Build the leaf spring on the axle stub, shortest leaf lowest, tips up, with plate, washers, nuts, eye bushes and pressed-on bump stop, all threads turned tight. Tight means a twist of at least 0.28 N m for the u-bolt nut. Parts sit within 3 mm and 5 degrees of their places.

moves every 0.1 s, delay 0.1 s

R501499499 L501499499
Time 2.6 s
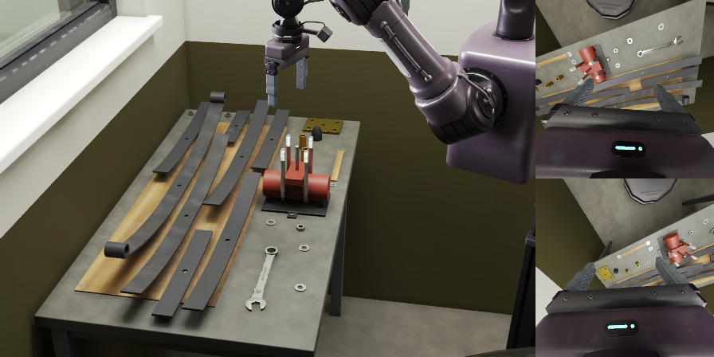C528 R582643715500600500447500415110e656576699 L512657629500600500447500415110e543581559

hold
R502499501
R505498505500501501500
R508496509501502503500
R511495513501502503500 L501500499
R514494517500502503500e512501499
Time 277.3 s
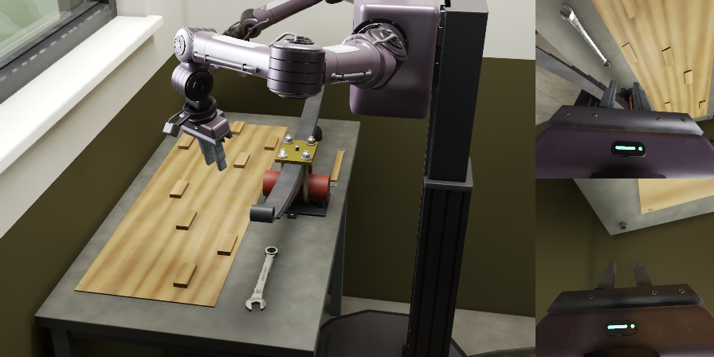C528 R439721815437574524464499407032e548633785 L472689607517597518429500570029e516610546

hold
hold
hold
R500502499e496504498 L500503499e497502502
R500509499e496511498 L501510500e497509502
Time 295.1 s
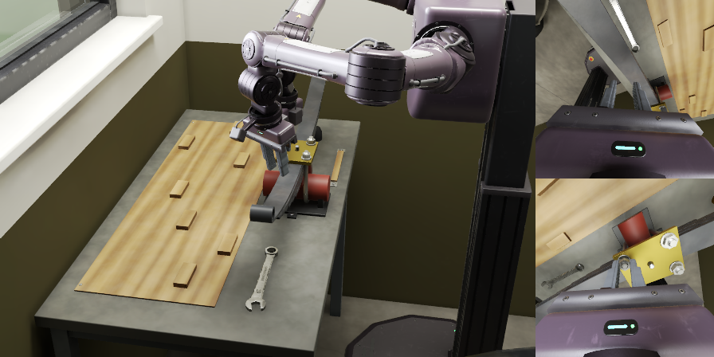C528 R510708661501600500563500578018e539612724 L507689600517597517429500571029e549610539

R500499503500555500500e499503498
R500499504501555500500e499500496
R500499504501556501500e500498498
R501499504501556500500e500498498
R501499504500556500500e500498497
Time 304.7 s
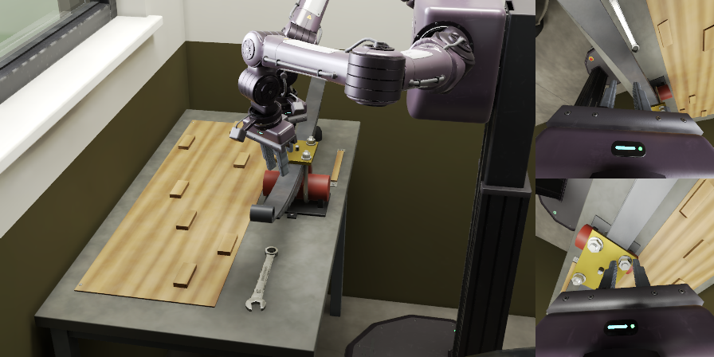C528 R509709662500600500417500444028e544592712 L507689601517597517429500571029e549610539

R502500501500467500500
R502499501500489500500
R501499501500498500500
hold
hold
R502499502500505500500
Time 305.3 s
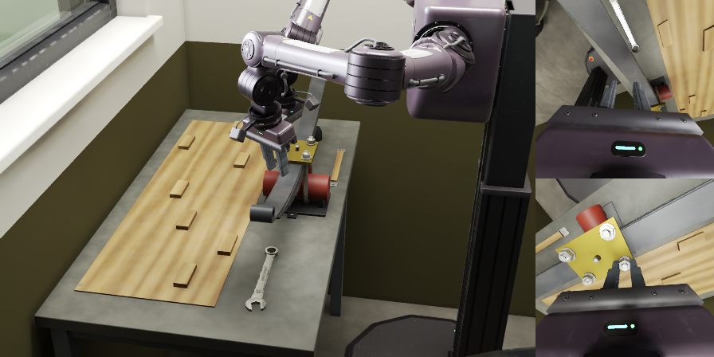C528 R509709662500600500447500415018e546590710 L507689600517597517429500571029e549610539

R502499502500525500500
R502499502500546500500
R502499501500556500500
R502499501500558500500
R501499501499558500500
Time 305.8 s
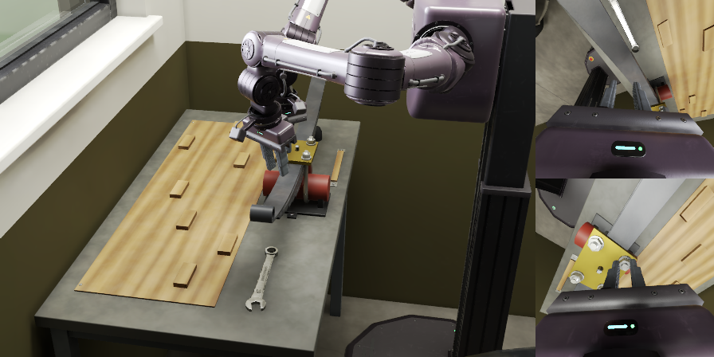C528 R509709662500600500409500458018e543594714 L507689601517597517429500571029e549610539

R501499501499557500500
R501499501500557500500
R501499501500558500500
R500499501500558501500
R500499501500557501500e497515505
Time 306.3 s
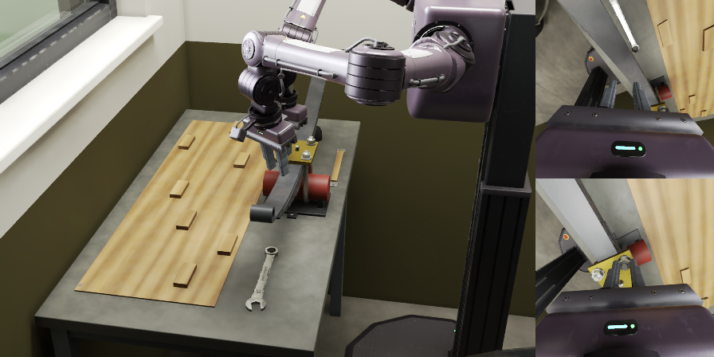C528 R510709662500600500421500561018e540604721 L507689600517597517429500571029e549610539

R500499502500557501500
R500499502500558501500
R500499502500558501500e498510503
R500499502500557501500e499503499
R500499502500557501500e499502498
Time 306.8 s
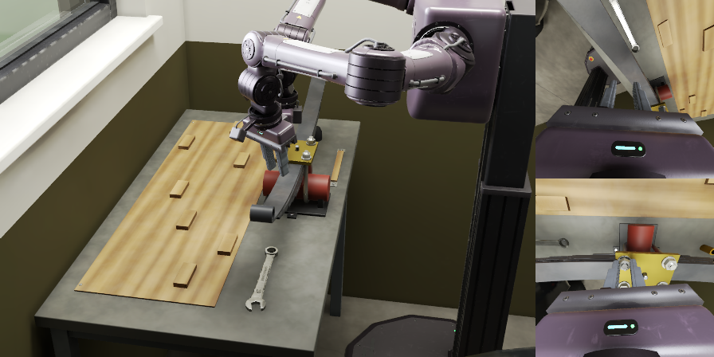C528 R510709661500600500518500598018e539612724 L507689600517597518429500571029e549610539

R500499503500558501500e500501500
R500499503500558501500e500498498
R500499503500558500500e500499499
R500499503500558500500e500498498
R501499503500558500500e500499499
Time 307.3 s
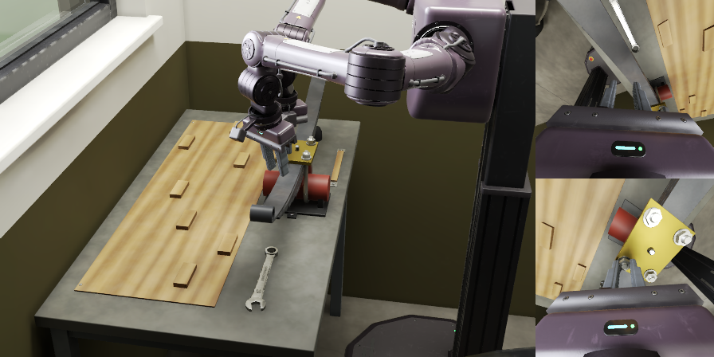C528 R510709661500600500596500530018e539612724 L507689600517597518429500571029e549610539

R501499503501557500500e499501497
R501499503501557500500e499500496
R501499503500558500500e500499499
R502499503500554500510e500500499
R502499503501533500500
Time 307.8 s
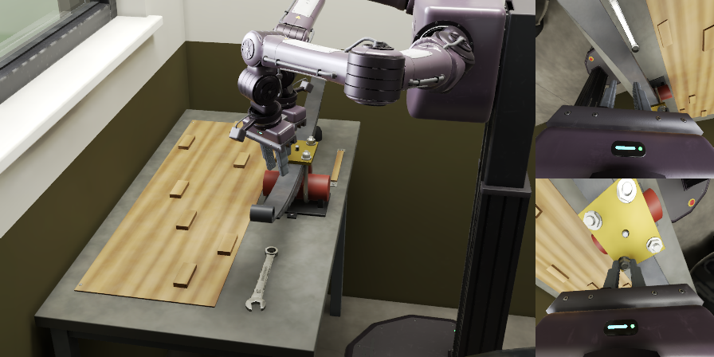C528 R509709661500600499570500429018e539612725 L507689600517597517429500571029e549610539

R502499503501511500500
hold
hold
hold
R501500500500500500500
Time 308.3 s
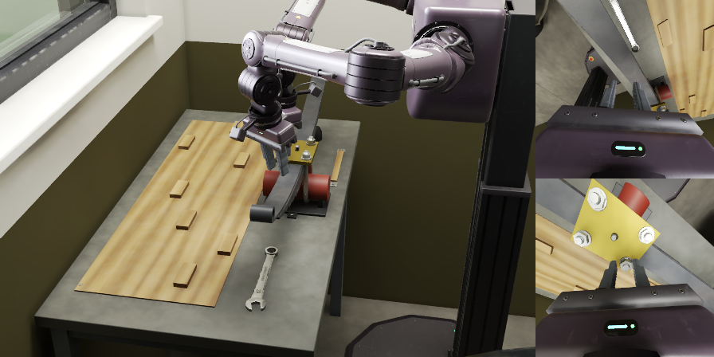C528 R509709662500600500546500411028e539613725 L507689601517597517429500571029e549610539

hold
hold
hold
R502499501
R502499501500496500500
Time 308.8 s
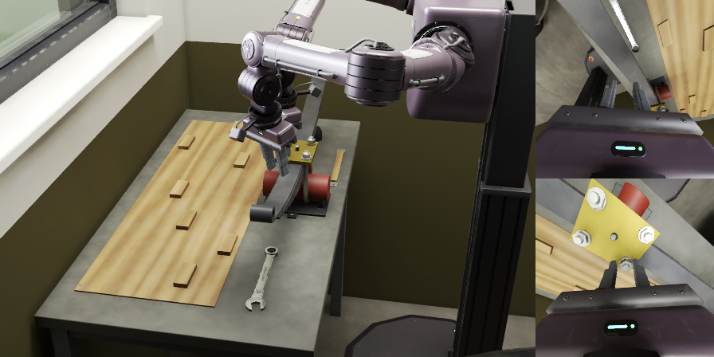C528 R509709662500600500546500411028e539613724 L507689600517597517429500571029e549610539

R501499501500476500500
R501499500500454500500e501488493
R502499500500444500500
R502499501500442500500e503482491
R501500501500443500500
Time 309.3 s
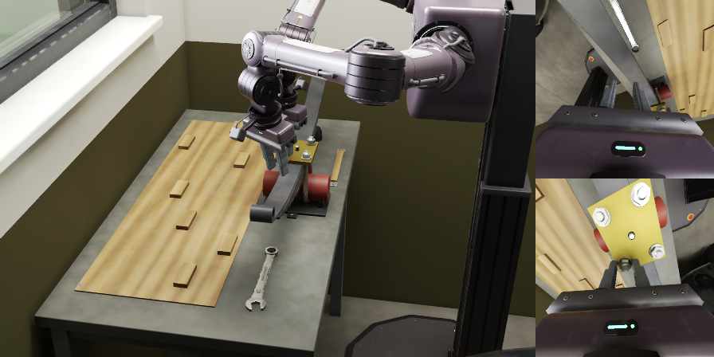C528 R510709662500600500592500461028e539608723 L507689600517597517429500571029e549610539

R501499501500443500500
R502499501500442500500e504484489
R501499501500442500500
R501499500500443500500
R501499501500443500500e505484486
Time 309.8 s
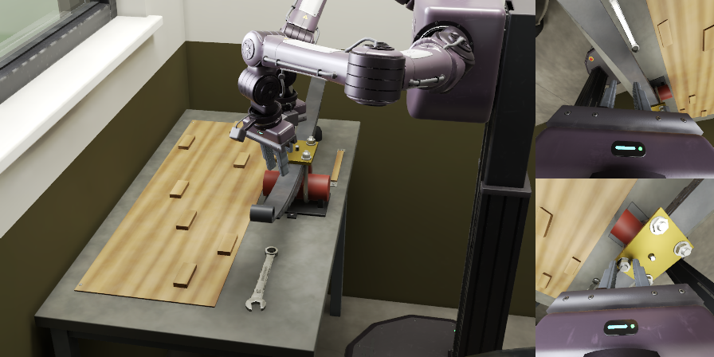C528 R509709662500600500577500564028e542599717 L507689601517597517429500571029e549610539

R501500501500442500500
R501499501500443500500e504491490
R502499501500443500500e502497496
R502499501500443500500e500500499
R501499501500443500500e499501499
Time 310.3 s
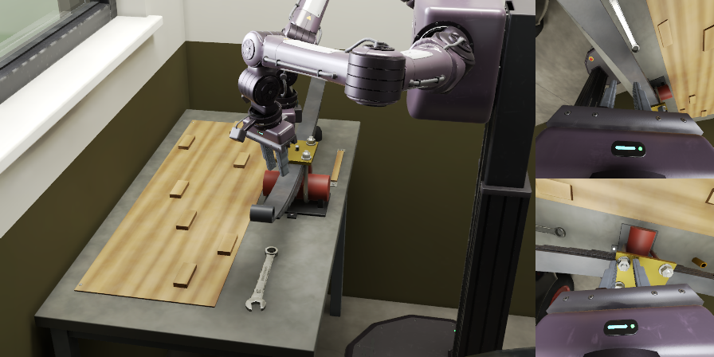C528 R510709662500600501479499598028e544592712 L507689600517597517429500571029e549610539

R501500501500442500500e499501499
R501500501500442500500e499502500
R501499500500443500500e499502499
R501499500500443500500e500500498
R501499501500442500500e499501498
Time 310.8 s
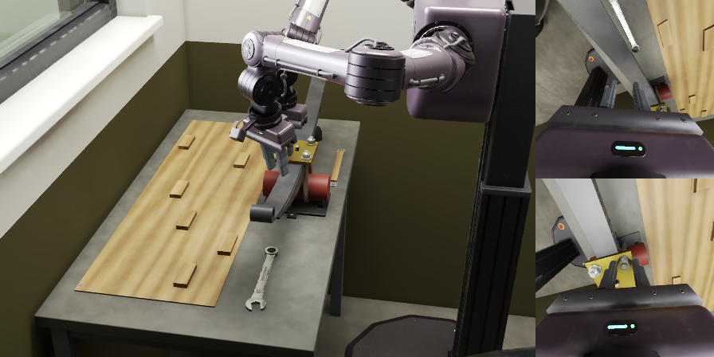C528 R509709662500600500404500528028e544592712 L507689601517597517429500571029e549610539

R502499501500442500500e499502500
R501499501500442500500e499503500
R501500501500442500500e500500496
R501499501500447500484
R502499501500467500500
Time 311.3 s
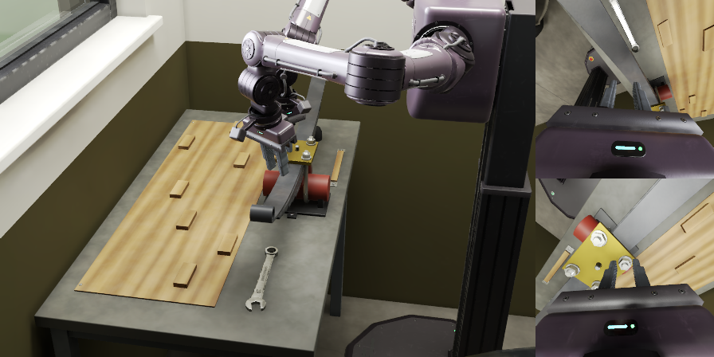C528 R509709662500600500431500428028e544592712 L507689601517597517429500571029e549610539

R502500501500488500500
hold
hold
hold
R502500502500504500500
R502500501500525500500
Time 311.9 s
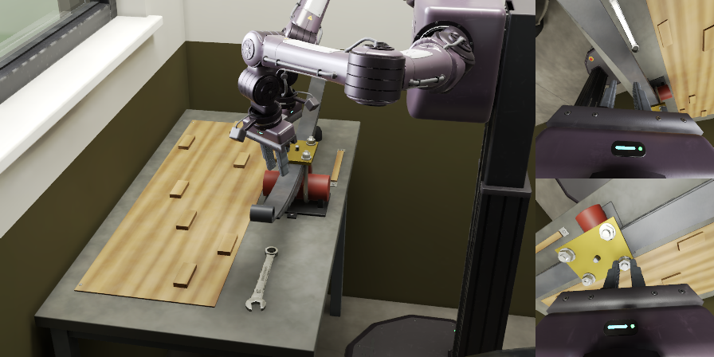C528 R509709662500600500447499415018e545590710 L507689600517597517429500571029e549610539

R502500501500547500500
R502500501500556500500
R502500501500557500500
R501500501499558500500
R501500501499558500500
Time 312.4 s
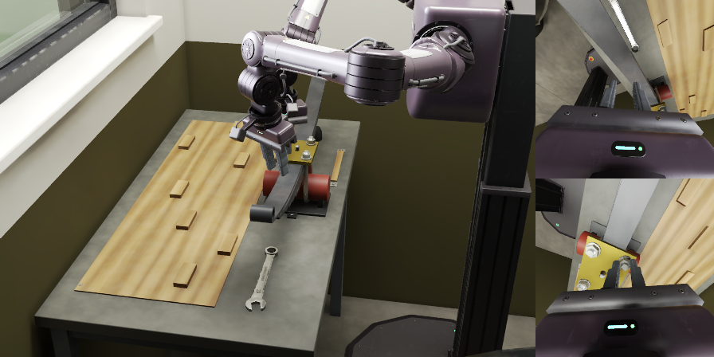C528 R509709662500600500402500478018e542596716 L507689601517597517429500571029e549610539

R501500501499558500500
R501500501499558500500
R500500501500557500500
R500500501500557500500e497514506
R500500501500558501500
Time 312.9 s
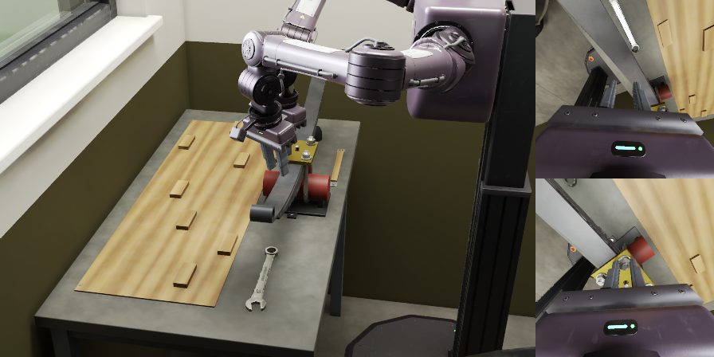C528 R510709662500600500436500577018e540607722 L507689600517597517429500571029e549610539

R500500502500558501500
R500500502500558501500e498512503
R499500502500558501500e499505500
R500500502500558501500e500499498
R500500503500557501500e500500500
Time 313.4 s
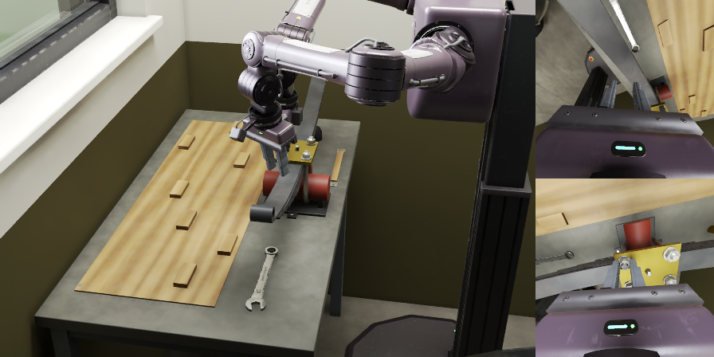C528 R510709661500600500539500592018e539613724 L507689600517597517429500571029e549610539

R500500503500557501500e500499499
R500500503500558501500e499503498
R500500503500558500500e499502498
R500500504500558500500e500499500
R501500504500557500500e500499498
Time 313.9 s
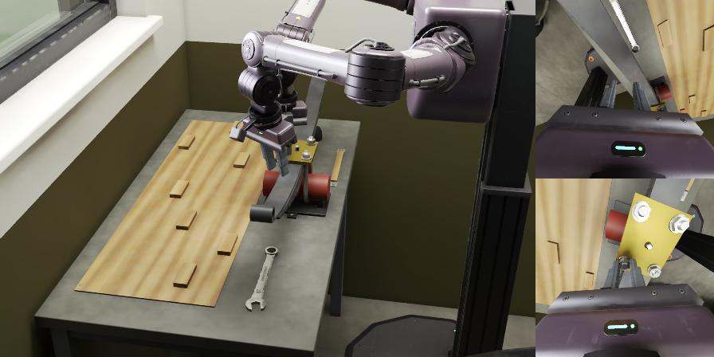C528 R510709661500600500600500508018e538613724 L507689600517597517429500571029e549610539

R501500504501557500500e500498498
R501500504501558500500e499502498
R502500503501554500510e500497497
R502500503501533500500
R502500503501512500500
